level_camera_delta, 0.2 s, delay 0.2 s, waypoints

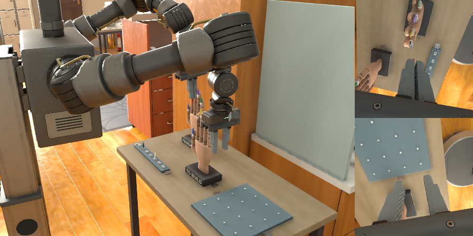R 125 496 946, 0 100 0, -86 0 -51, 30. L 53 416 1208, 8 100 5, -86 9 -50, 2. Base. Camera 749, 0 39 92, 100 1 0

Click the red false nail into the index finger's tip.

R501500502500499500500 L511502492500500500503 B501500501
